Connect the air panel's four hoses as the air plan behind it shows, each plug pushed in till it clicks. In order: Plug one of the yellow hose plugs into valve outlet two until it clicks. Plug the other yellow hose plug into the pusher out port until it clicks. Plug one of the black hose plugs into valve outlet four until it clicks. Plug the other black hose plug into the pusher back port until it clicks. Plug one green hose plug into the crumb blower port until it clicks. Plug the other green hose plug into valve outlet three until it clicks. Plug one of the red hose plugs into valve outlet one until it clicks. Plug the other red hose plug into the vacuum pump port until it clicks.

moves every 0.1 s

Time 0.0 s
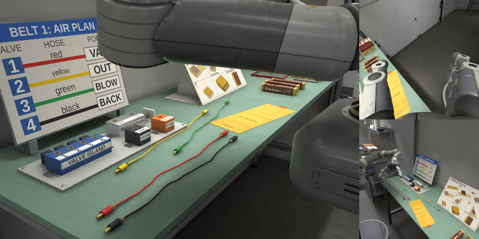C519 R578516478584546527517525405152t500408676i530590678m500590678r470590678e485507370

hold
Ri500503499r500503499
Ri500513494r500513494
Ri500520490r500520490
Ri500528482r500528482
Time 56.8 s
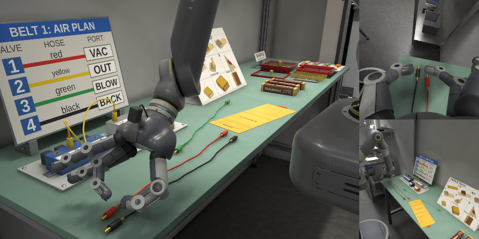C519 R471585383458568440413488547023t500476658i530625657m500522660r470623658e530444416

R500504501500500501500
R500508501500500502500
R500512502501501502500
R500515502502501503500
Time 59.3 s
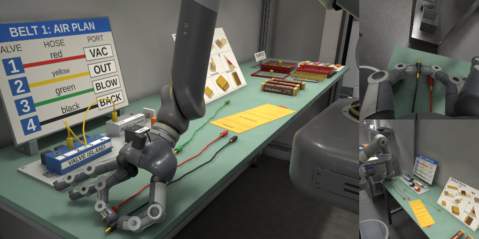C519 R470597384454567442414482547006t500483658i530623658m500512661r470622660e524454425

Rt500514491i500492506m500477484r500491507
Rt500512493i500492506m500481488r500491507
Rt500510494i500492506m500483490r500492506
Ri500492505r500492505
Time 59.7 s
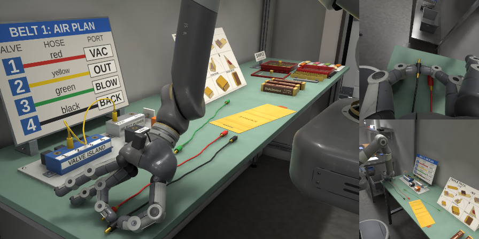C519 R470597384454567442414482547006t500483658i530613666m500512661r470612667e524454425

Ri500492505r500492505
Rt500511494i500492505m500482489r500493505
R501499500t500514492i500492505m500477485r500492505
R502492499t500516490i500492505m500474482r500494504
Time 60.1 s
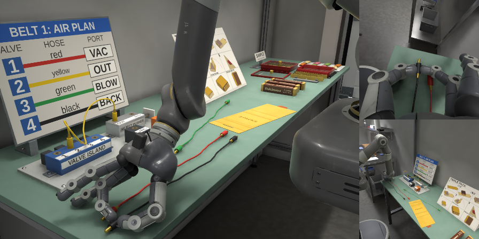C519 R470596384454567442414482547006t500483658i530603672m500512661r470606671e525454425

R503483498t500518488i500491504m500472479r500499501
R503473498501500498500i500493503r500498501
R503466500504500497500t500514491i500492504m500477484
R499463509508500495500t500512493i500494503m500480487r500498501
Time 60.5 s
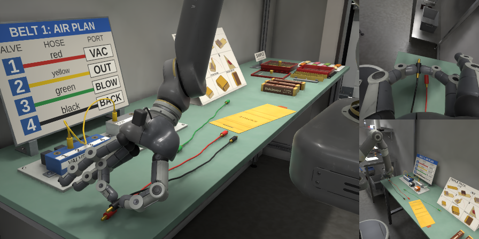C519 R472584385456571445413482547006t500483659i530594677m500512661r470603673e531443416

R495463518512500492500t500514491i500497501m500477484r500498501
R490468524515500490500t500516490i500500499m500474482
R488474527516500489500t500518488i500502499m500472479
R486480530516499489500t500520486i500503499m500469476
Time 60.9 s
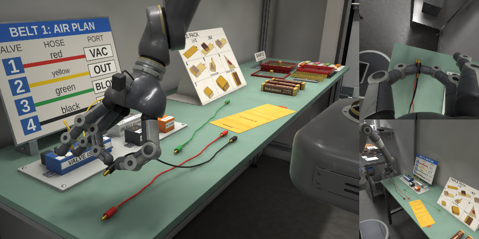C519 R468571396467587462411485543006t500483659i530593677m500512661r470601674e541430398

R486485532517499489500m500468475
R486489532518500489500
R485491532519500489500t500521486
R486493531520499489500
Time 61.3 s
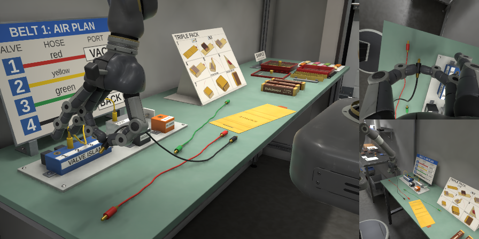C519 R463566410483597486409489540006t500483659i530594676m500512661r470601674e538429388

R486495531520498490500
R486496531520498490500
R486497531520499490500
R486498531520499490500e471518473
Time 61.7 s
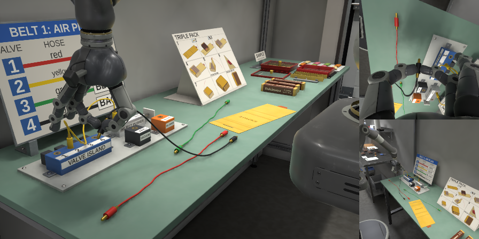C519 R457565424497599513407493535006t500483659i530594676m500512661r470601674e529434380

R487499531520498490500
R486499531520497491500
R486500533521498491500
R486502534520498492500
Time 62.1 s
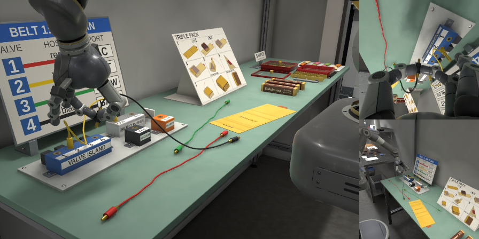C519 R452564439510591541405496531006t500483659i530594676m500512661r470601674e516443370

R485504534520497492500
R486506536519497492500
R486510537518497493500
R487515533515497494500
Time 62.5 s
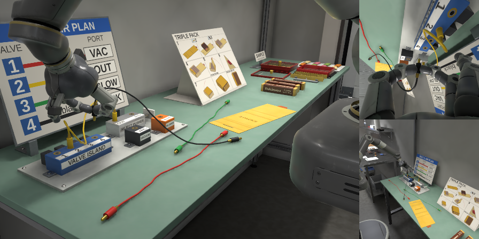C519 R446567455517576563404499527006t500483659i530594676m500512661r470601674e503458364

R489518527512497495500
R493519519508498498500
R496518512
R499514506
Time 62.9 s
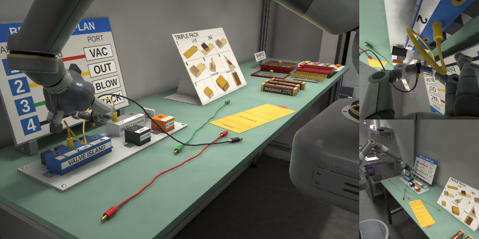C519 R443574463518570569403500526006t500483659i530594676m500512661r470601674e496471364

R499509503t500519486i500499500m500470477r500499500
R500506501t500516489i500496502m500474482r500497501
Rt500513491i500493503m500479486r500495502
Rt500510494i500496502m500483490r500494503
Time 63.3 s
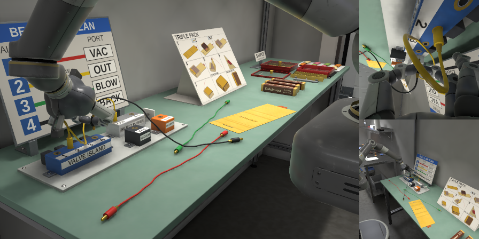C519 R443576463518569570403500525006t500483659i530590678m500512661r470598675e495473364

R500500500i500499500
Ri500503499r500497501
hold
Ri500504499r500501499
R500501500500500498500
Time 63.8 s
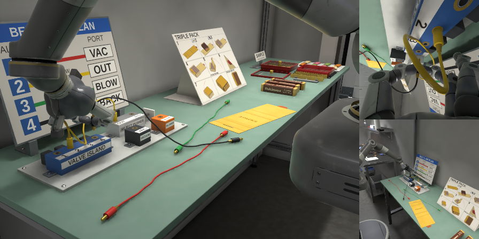C519 R443576463518569570403500525006t500483659i530593677m500512661r470594677e495473364

R501503499
R501506499500500498500
R501507499500500498500
R500507500
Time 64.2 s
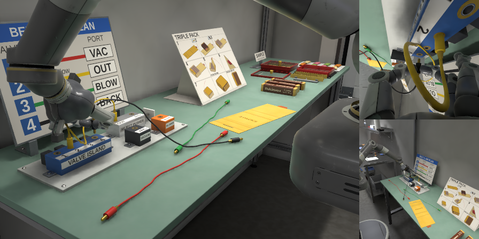C519 R443579462520569570403503525006t500483659i530594677m500512661r470595676e494475364

R500506500
R500506500
R500506500
R500506500
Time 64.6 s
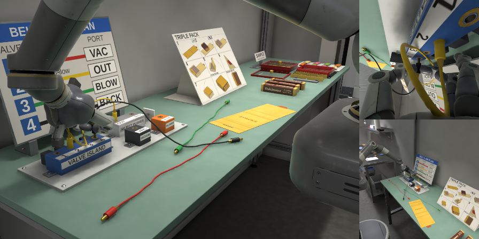C519 R443582462520569570403503525006t500483659i530594677m500512661r470595676e493477364

R501506500
R501504500
Rt500512492i500500499m500480487
Rt500514491m500477485
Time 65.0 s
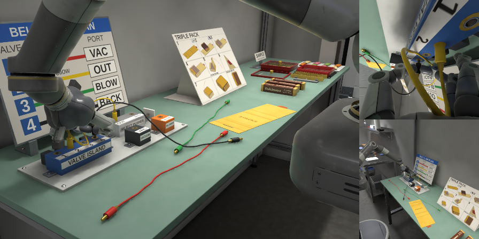C519 R443582462520569570403503525006t500483659i530594677m500512661r470595676e493478364

Rt500516490i500501499m500475482
Rt500518488m500472479
Rt500521486m500468475
R500504500
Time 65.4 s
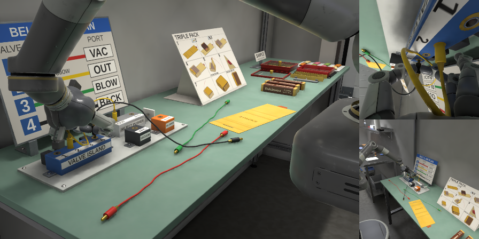C519 R443583462520569570403503525006t500483659i530595676m500512661r470595676e493478364

R500506500
R500507500t500521485
R500506500
hold
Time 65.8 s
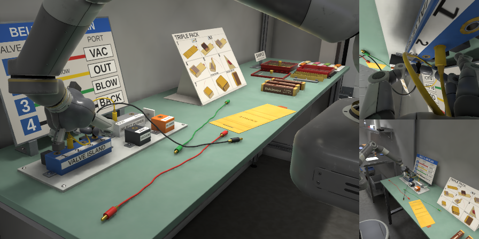C519 R443584462520569570403503525006t500483659i530595676m500512661r470595676e492478364

hold
hold
R500503500t500515490m500476484
R500500501500500499500t500505497m500492496
Rt500499500m500501500
